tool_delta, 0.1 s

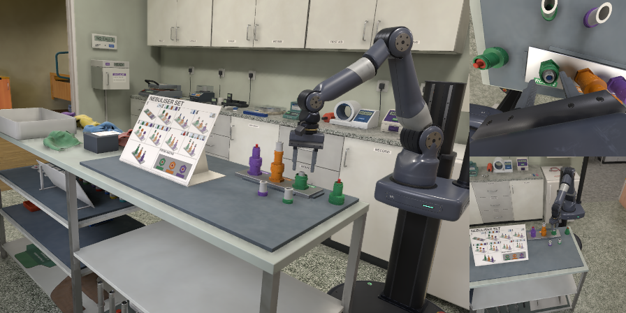R 251 323 1170, 0 100 -1, -98 0 19, 49. Base. Camera 421, 1 25 97, 100 -6 0

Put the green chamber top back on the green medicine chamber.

R513480476500500500515 B500500500
